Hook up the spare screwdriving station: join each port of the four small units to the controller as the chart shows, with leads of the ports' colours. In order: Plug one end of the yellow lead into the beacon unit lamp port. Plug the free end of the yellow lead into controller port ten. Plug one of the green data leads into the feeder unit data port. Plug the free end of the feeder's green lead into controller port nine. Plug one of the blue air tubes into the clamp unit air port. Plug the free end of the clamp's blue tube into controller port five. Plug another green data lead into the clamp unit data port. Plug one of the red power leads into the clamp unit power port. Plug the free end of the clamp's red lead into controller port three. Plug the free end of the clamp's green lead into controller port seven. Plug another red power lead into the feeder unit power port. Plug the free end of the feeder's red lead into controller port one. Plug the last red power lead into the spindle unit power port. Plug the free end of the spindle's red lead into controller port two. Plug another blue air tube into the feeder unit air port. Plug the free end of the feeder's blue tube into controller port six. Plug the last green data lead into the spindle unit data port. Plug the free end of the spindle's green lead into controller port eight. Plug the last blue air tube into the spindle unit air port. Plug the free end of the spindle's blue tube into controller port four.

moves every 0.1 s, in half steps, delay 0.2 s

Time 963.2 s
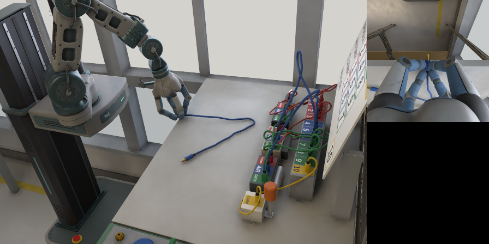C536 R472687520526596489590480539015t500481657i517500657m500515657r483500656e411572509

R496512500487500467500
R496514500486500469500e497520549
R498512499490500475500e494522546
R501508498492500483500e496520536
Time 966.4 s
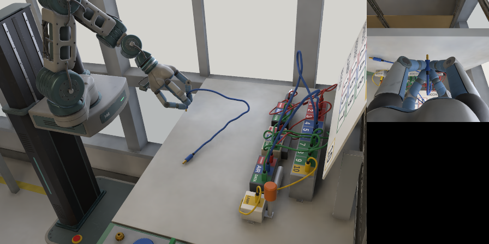C536 R480673517562574474575452545009t500482656i517500657m500511655r489500654e402571513

hold
hold
R511480496
R524460491
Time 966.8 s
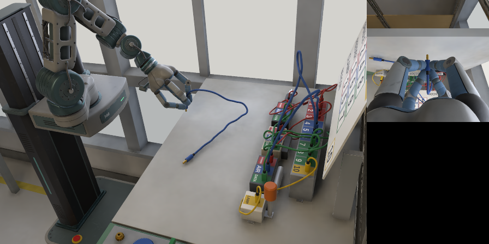C536 R480673517563573474575452545009t500482656i517500657m500511655r489500654e402571514

R548448487
R571448485499500497500
R591462485500500496500
R600478485499500493500t500519489i470500480m500475483r523500484
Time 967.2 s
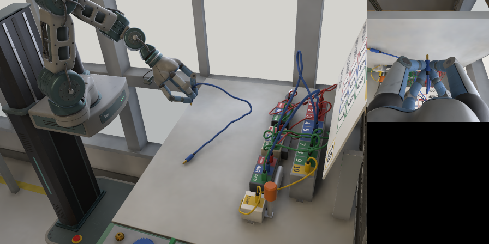C536 R488665515563573474575452545009t500482656i517500657m500511655r489500654e401570510

R606488486499500493500t500522487i467500477m500472480r527500481
R605490488499500493500t500524485i463500473m500469476r530500477
R605492488499500493500t500525484i462500471m500468474r531500476
R606494486499500493500
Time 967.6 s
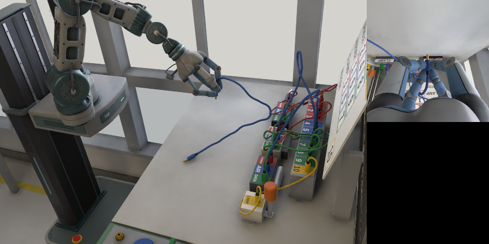C536 R509660512565571473573450545009t500482656i517500657m500510654r489500654e412572511

R603496484499500493500
R595498481e565532504
R589502480498498495500e557534500
R584508476
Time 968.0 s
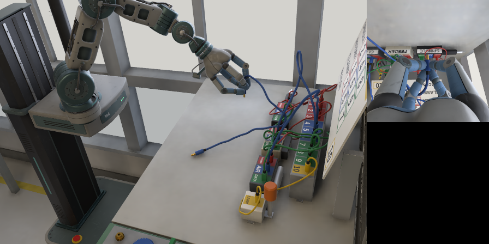C536 R532659508568568472572447546008t500483656i517500657m500510654r490500654e427576514

R581512474
R577514472
R562520476501500498500
R543526483
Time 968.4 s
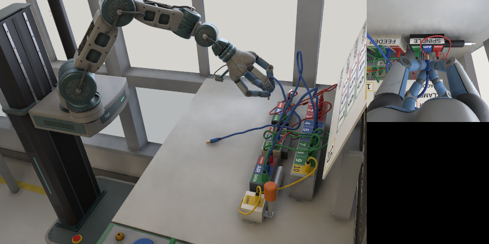C536 R550660503569567472571447546008t500483656i517500657m500510654r490500654e441583514

R529528489
R521528492
R511520496t500523486i465500474m500471478r528500479
Rt500518490i472500482m500478485r521500486
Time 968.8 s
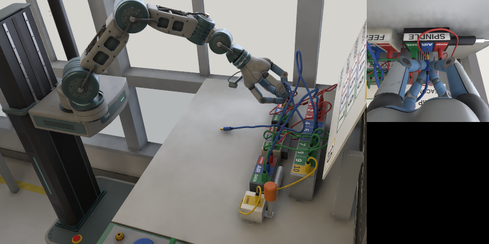C536 R559666499569567472571446546008t500483656i517500657m500510654r490500654e450589513

hold
hold
R502500501r521500486
hold
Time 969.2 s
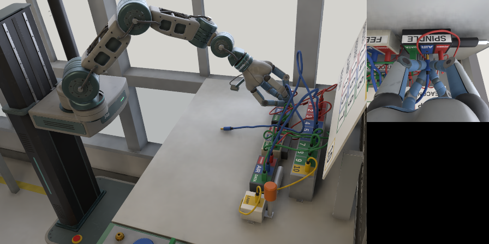C536 R559667499569567472570446546009t500482656i517500657m500510654r489500654e452591513

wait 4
R502504496502500505500
R504508495502500510500
R504508495504500511500
R504508497503500508500
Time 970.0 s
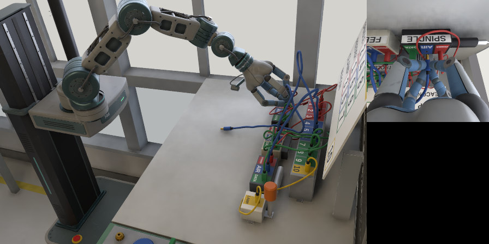C536 R560668498568568473571447546009t500482656i517500657m500510654r489500654e452591513

R504508497502500505500
R503510499
R503506499
R502504496
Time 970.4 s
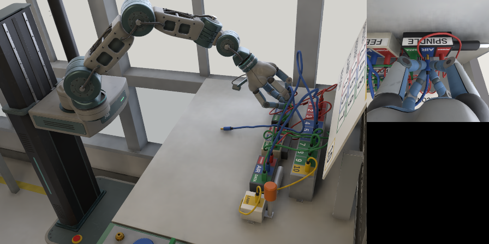C536 R560670498564572474574450545009t500482656i517500657m500510654r489500654e455592512

R504504495
R505506498i470500480m500476483r523500484
R503510499t500521488i466500477m500473480r526500481
R498510499t500518490i472500482m500478485r521500486
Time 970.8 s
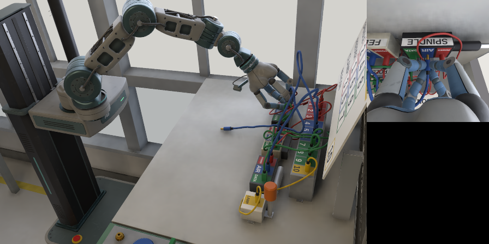C536 R561670497564572474574450545009t500482656i517500657m500510654r489500654e455593512

Rt500519489i470500480m500476483r522500484
Rt500521488i467500477m500473480r526500481
R498506499t500524485i463500473m500469476r529500478
Rt500525484i462500471m500468474r531500476
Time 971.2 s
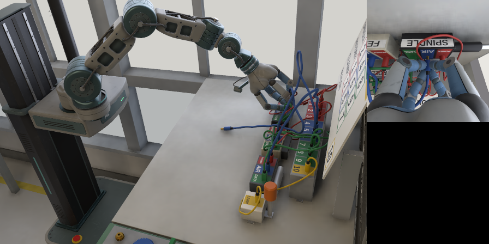C536 R561671497564572474574450545009t500483656i517500657m500510654r489500654e456593512

hold
R500510500500500500500r530500476
R501518498498500499500
R503526499499500497500
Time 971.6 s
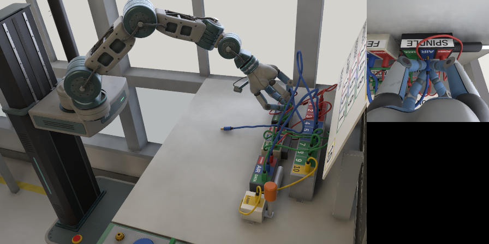C536 R561671497564572474574450545008t500483656i517500657m500510654r490500654e456593512

R504526497499500497500
R504528497
hold
R504522497
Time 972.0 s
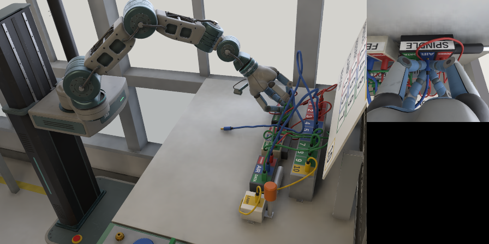C536 R561673497566570474573448545008t500483655i517500657m500510654r490500653e456594512

R501516498
R498510499
R498504499
R498502499
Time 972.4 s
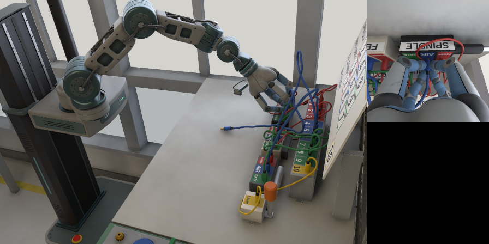C536 R561673497566570474573448545008t500483655i516500657m500510654r490500653e456594512

R498502499
hold
hold
R500508500497500496500
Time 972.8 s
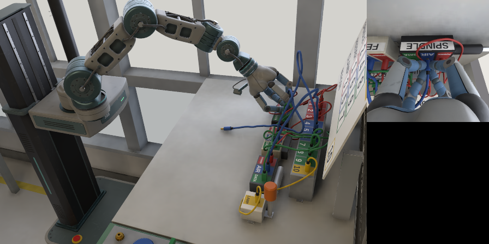C536 R561673497566571474573449545008t500483655i517500657m500510654r490500653e455593512

R501516498496500494500
R501522498498500495500
R504528497497500496500
hold
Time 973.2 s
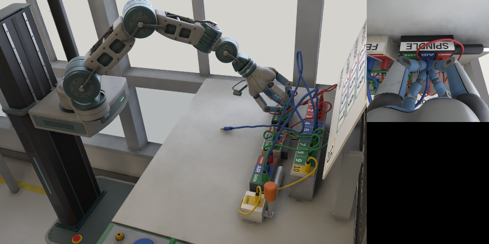C536 R561673498568568473572447546008t500483655i517500657m500510654r490500653e455594513

R503520499500498500500
R501514498
R498506499
R497500501
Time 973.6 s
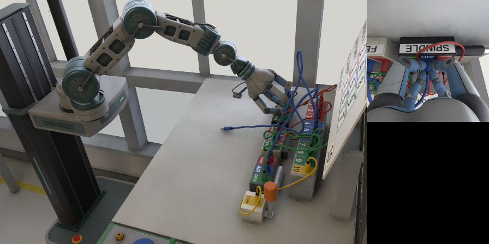C536 R561674498570566472570446546008t500483655i516500657m500510654r490500653e455594513

R496494500
hold
hold
R500500500
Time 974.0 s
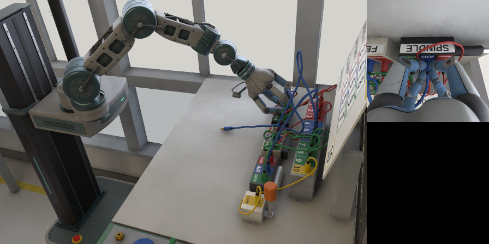C536 R561674498569567473570446547008t500483655i517500657m500510654r490500653e455594513

R500504500t500524485i463500472m500469476r529500477
R502502501t500517490i472500481m500478484r521500485
R500500500t500504498i491500494m500498497r502500498
R500498500t500494502i506500501m500513503r487500504
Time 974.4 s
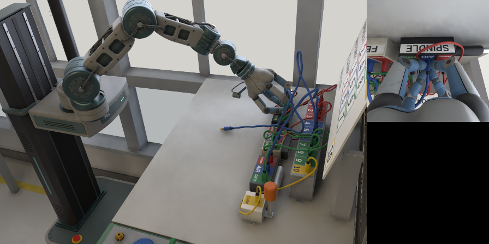C536 R561674498569567473570446547008t500483655i517500657m500510654r490500653e455594513

Rt500493502i508500501m500515504r485500504
Rt500492502i508500501m500516504r484500504
Rt500493502m500507502
R492494503i502500500r493500501e487498499
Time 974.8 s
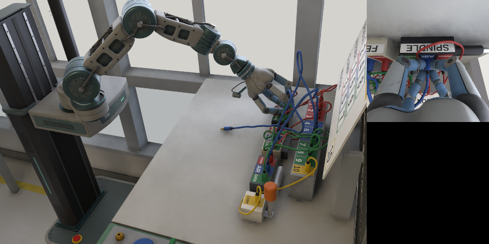C536 R561674498569567473570446547020t500479656i521500657m500518656r482500656e455593513

R482484505t500494502r496500501e478490499
R474470508500502500500i499500500e475484501
R473464510t500499500r500500501e472476502
R467464509502500505500t500502499m500499500r503500500
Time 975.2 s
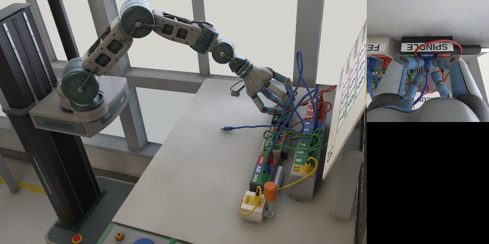C536 R559672498569567473570446547033t500473658i526500657m500525658r472500658e452593513

R464470505505502513500r503500499
R463480498509504522500t500506498i494500498m500493498r508500497
R465492495513504528500t500501500i499500500m500499500r503500499
R466498488516504532500t500505498i493500497m500492497r509500497
